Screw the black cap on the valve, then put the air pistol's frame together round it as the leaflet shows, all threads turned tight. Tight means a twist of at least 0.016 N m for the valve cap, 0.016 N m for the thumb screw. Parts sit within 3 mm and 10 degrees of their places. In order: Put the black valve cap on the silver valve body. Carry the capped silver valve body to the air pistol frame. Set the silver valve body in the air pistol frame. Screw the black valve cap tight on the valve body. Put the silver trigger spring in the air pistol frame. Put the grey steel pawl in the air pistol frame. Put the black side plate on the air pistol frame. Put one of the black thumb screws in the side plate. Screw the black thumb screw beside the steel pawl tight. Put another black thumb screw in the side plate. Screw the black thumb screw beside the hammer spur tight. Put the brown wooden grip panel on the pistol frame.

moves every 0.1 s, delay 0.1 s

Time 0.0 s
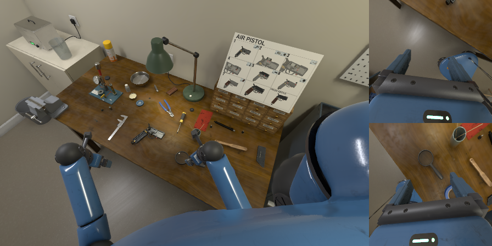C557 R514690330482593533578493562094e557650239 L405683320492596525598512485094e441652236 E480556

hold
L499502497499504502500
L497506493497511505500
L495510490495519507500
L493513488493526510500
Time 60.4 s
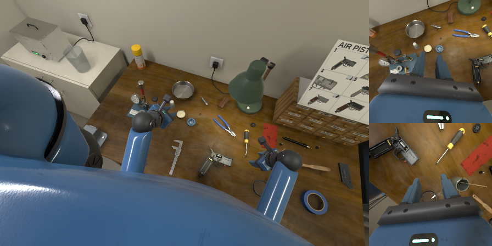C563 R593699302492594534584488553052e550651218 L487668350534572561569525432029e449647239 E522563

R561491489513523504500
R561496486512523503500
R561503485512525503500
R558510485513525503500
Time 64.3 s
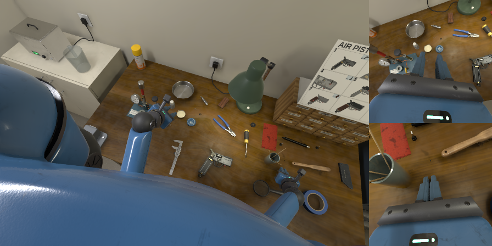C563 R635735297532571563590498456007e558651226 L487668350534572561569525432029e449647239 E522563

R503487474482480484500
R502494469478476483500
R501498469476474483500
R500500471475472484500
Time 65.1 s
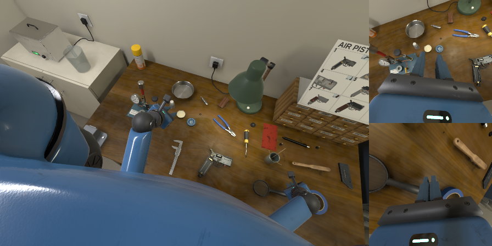C563 R635729275530589534580457542007e549651222 L487668350534572561569525432029e449647239 E522563

R493489493479466491500
R491487499480465491500
R489484504480465492500
R486482509481465493500
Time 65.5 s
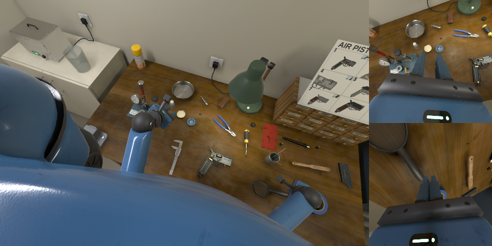C563 R632724271530593520539469587007e547651220 L487668350534572561569525432029e449647239 E522563

R484481513483464493500
R481481515484464493500
R479481516485464493500
R476483517485463492500
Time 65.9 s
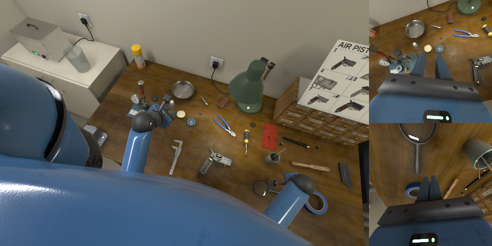C563 R625716277533594510484495599007e547650217 L487668350534572561569525432029e449647239 E522563

R474484518486462492500
R473487516487463492500
R473491514487463492500
R473494512488462491500
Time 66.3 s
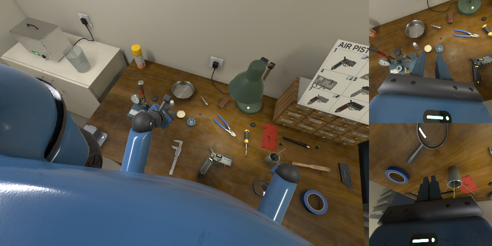C563 R612708285540591510430523567007e547649210 L487668350534572561569525432029e449647239 E522563

R474498509488462491500
R475500508488462490500
R475503507488462490500
R476505506489463490500
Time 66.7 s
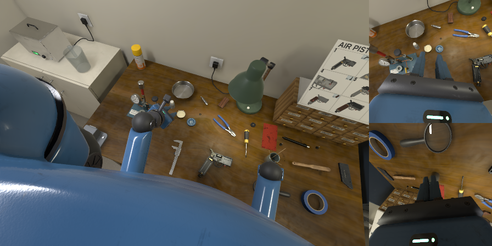C563 R601707289545588518411543512007e548648203 L487668350534572561569525432029e449647239 E522563

R477506506489463489500
R478507506488463488500
R479508507488463487500
R479509508489463487500
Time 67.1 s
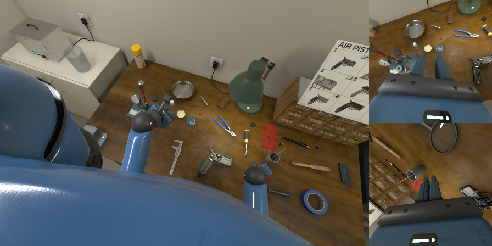C563 R591710292547584528429555455007e551647197 L487668350534572561569525432029e449647239 E522563

R479509508488464486500
R479509510488464485500
R479509512488464485500
R479508513488465484500
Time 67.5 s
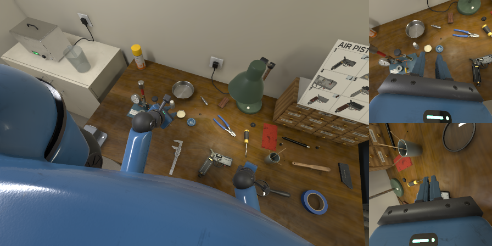C563 R581714296546580539479553418007e556646196 L487668350534572561569525432029e449647239 E522563

R478508514488465483500
R477509515488466482500
R476510516489467481500
R475512517490468481500
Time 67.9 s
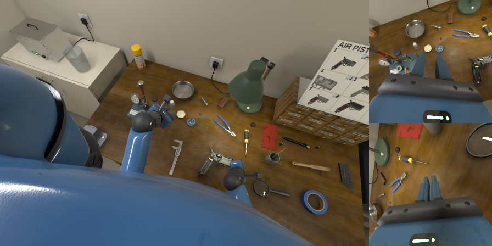C563 R573718302544576548531537412007e560647199 L487668350534572561569525432029e449647239 E522563

R475513516490469482500
R478515513492474484500
R482517510494479487500
R488517507495486491500
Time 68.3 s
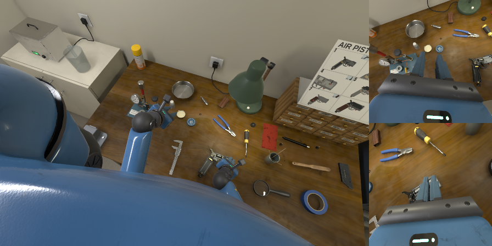C563 R561725309541571557576508436007e561649208 L487668350534572561569525432029e449647239 E522563

R493516504497492495500
R497510501
hold
hold
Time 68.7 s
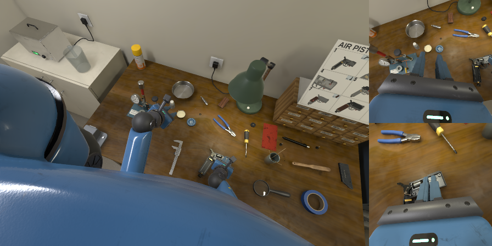C563 R558730311539571559583500445007e560650211 L487668350534572561569525432029e449647239 E522563

R500503500494501504500
R500506502488500508500
R500506503487500509500
R500507502490500507500
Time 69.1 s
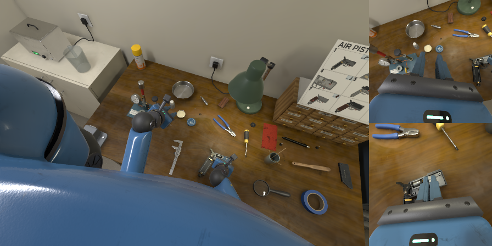C563 R558732312534580550583500444007e558650214 L487668350534572561569525432029e449647240 E522563

R500506501493500505500
R500506500495500503500
R500504500
R500502500
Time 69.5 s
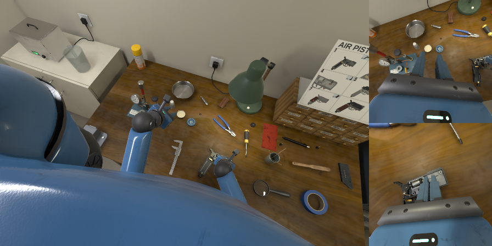C563 R558735312528586542583500444007e557651216 L487668350534572561569525432029e449647239 E522563

R500501500
R500501500
hold
R499501499
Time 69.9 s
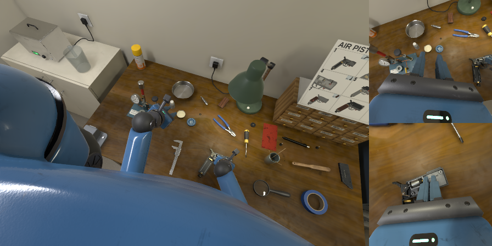C563 R558735312528586542583500444007e557651216 L487668350534572561569525432029e449647239 E522563

hold
R499501498
hold
R499501498
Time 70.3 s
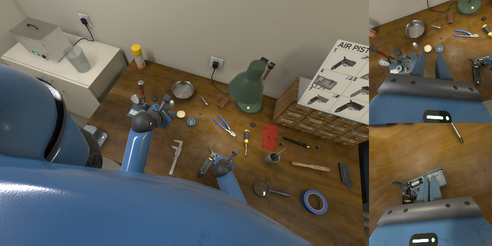C563 R558735312528586542583500444007e557651216 L487668350534572561569525432029e449647239 E522563

R499501498503500498500
R499500498507500495500
R499500498509500494500
R500501498509500494500
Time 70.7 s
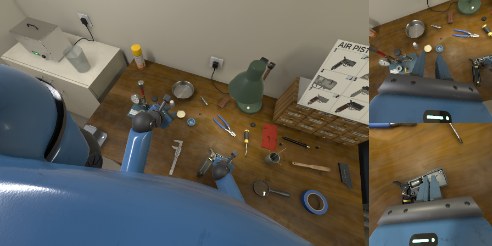C563 R558735311533581548583500444007e558650214 L487668350534572561569525432029e449647239 E522563

R500501498509500494500
R500501499508500495500
R500502499504500497500
R500502499
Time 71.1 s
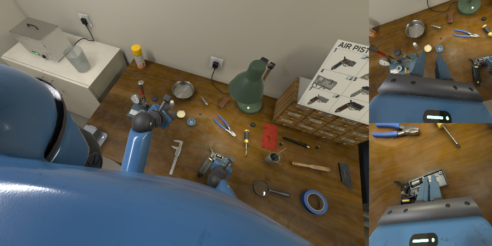C563 R558735311539571559583500444007e560650214 L487668350534572561569525432029e449647240 E522563

hold
hold
R500500499
R500498499
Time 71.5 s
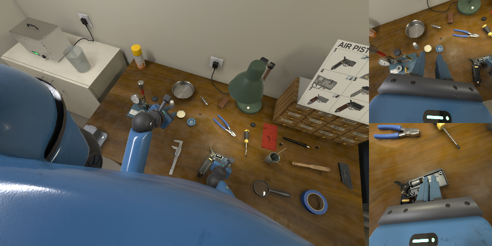C563 R558735311539571559583500444007e560650214 L487668350534572561569525432029e449647239 E522563

R501497500
R501497501
hold
hold
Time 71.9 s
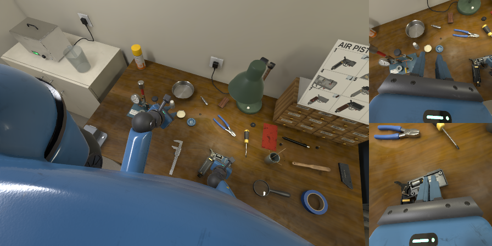C563 R558734311539571558583500444007e560650213 L487668350534572561569525432029e449647239 E522563

hold
R500501501493501505500
R500503502485501510500
R500502503486500510500
R500502502490500507500
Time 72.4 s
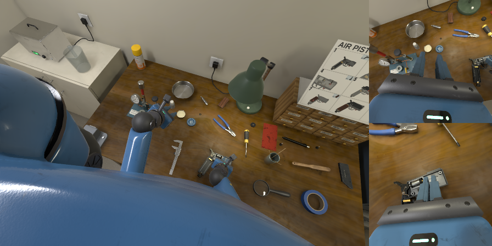C563 R558735312533582548583500444007e558650215 L487668350534572561569525432029e449647240 E522563

R500502500494500504500
hold
hold
R500501500
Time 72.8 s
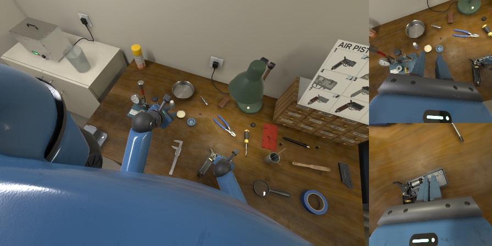C563 R558735312528586542583500444007e557651216 L487668350534572561569525432029e449647239 E522563

hold
R499501499
hold
R499501498
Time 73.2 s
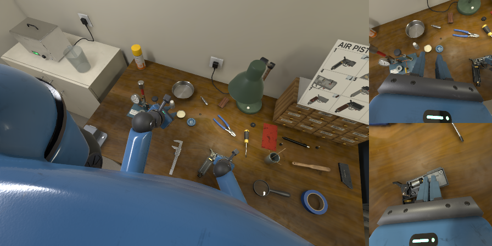C563 R558735312528586542583500444007e557651216 L487668350534572561569525432029e449647239 E522563

hold
R499501498
R499501498503500498500
R499500498507500495500
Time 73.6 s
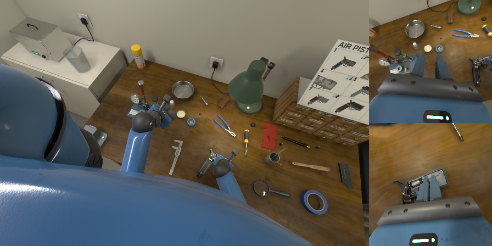C563 R557735311529586543583500444007e557650216 L487668350534572561569525432029e449647239 E522563

R499501498509500494500
R500501498509500494500
R500501498509500494500
R500501499508500495500
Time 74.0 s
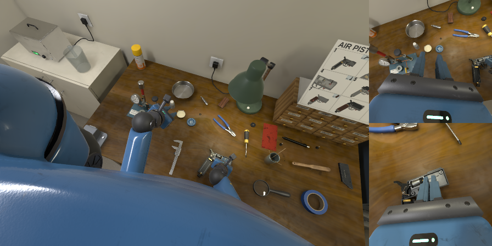C563 R557735311537576554583500444007e559650214 L487668350534572561569525432029e449647240 E522563

R500502499504500497500
L500500500
hold
hold
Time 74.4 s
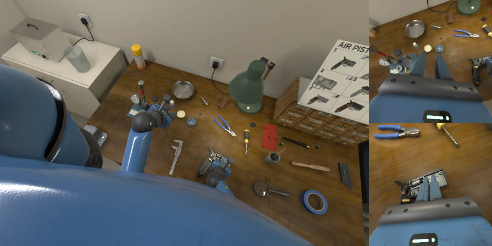C563 R557735311540571559583500444007e560650214 L487668350534572561569525432029e449647240 E522563

R500500499
R500498499
R500497500
R500497501
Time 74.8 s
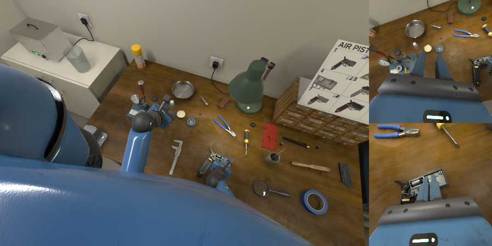C563 R557734310539571558583500444007e560650213 L487668350534572561569525432029e449647239 E522563

hold
hold
hold
R502502500493501505500
R502503501485501510500
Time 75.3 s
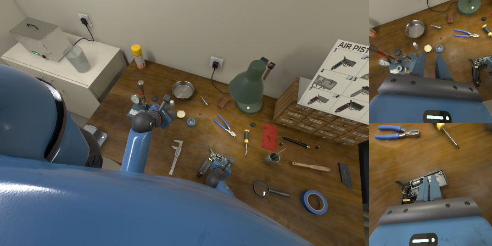C563 R557734310539572557583500444007e559650213 L487668350534572561569525432029e449647239 E522563

R501502502486500510500
R500502501490500507500
R501501500494500504500
R501500500
